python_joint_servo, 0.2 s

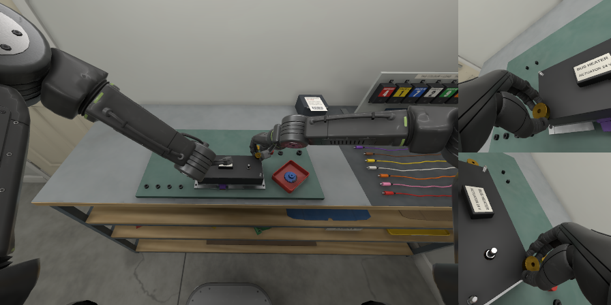R joints 100 42 -118 110 59 -41 54, 530 -101 88, -1 -1 -100, 86 52 -1, 18, tips 12 23 104, 21 53 105, 4 55 106, -8 36 47, -18 35 43. L joints 120 15 -138 124 60 -67 138, 457 99 91, 0 0 -100, -92 -40 0, 19, tips 13 -23 104, 20 -55 106, 5 -54 105, -9 -36 47, -18 -35 42. Torso joints 740. Base. Head 0 49. Camera 134 0 557, 66 0 -75, 0 -100 0
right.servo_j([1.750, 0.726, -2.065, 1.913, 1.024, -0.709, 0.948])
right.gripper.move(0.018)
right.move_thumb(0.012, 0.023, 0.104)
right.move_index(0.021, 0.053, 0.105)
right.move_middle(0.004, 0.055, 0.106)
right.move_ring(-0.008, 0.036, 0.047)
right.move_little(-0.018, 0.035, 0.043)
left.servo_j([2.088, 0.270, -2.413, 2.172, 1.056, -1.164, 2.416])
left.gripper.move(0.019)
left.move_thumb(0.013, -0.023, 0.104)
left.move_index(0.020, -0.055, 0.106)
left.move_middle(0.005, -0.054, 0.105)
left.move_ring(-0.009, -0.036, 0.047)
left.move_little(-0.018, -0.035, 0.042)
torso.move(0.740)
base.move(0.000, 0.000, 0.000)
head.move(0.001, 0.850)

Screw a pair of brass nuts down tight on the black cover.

right.servo_j([1.688, 0.661, -1.982, 1.967, 0.830, -1.077, 1.496])
right.gripper.move(0.004)
right.move_thumb(0.013, 0.034, 0.101)
right.move_index(0.019, 0.046, 0.104)
right.move_middle(0.004, 0.042, 0.101)
left.servo_j([2.090, 0.271, -2.412, 2.176, 1.054, -1.164, 2.415])
left.gripper.move(0.004)
left.move_thumb(0.008, -0.036, 0.100)
left.move_index(0.019, -0.046, 0.103)
left.move_middle(0.005, -0.047, 0.103)
left.move_ring(-0.009, -0.035, 0.047)
left.move_little(-0.018, -0.034, 0.043)
head.move(0.000, 0.850)
